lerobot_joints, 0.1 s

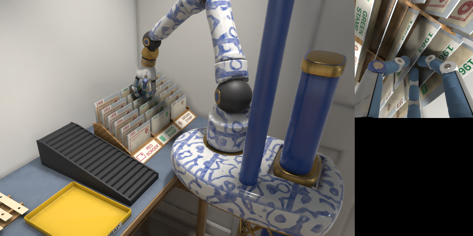R joints 47 30 33 109 -20 35 -5, 514 -156 171, 19 1 -98, 98 1 19, 16, tips 0 -17 146, 13 8 146, -13 8 146. Torso joints 580. Base. Camera -192 815 704, 42 -77 -47, -87 -49 3
{"j1.pos": 47.4, "j2.pos": 30.3, "j3.pos": 32.6, "j4.pos": 109.3, "j5.pos": -20.3, "j6.pos": 35.5, "j7.pos": -5.1, "grip.pos": 11, "thumb_x.pos": 0.0, "thumb_y.pos": -16.6, "thumb_z.pos": 146.4, "index_x.pos": 13.4, "index_y.pos": 7.9, "index_z.pos": 146.0, "middle_x.pos": -13.3, "middle_y.pos": 8.0, "middle_z.pos": 146.0, "t1.pos": 579.6, "forward.pos": 0.0, "left.pos": 0.0, "turn_left.pos": 0.0}

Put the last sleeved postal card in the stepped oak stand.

{"j1.pos": 50.1, "j2.pos": 26.0, "j3.pos": 35.3, "j4.pos": 109.1, "j5.pos": -16.9, "j6.pos": 39.6, "j7.pos": -7.8, "grip.pos": 13, "thumb_x.pos": 0.0, "thumb_y.pos": -18.3, "thumb_z.pos": 146.3, "index_x.pos": 15.2, "index_y.pos": 8.8, "index_z.pos": 146.2, "middle_x.pos": -14.5, "middle_y.pos": 8.6, "middle_z.pos": 146.2, "t1.pos": 579.7, "forward.pos": 0.0, "left.pos": 0.2, "turn_left.pos": 0.0}
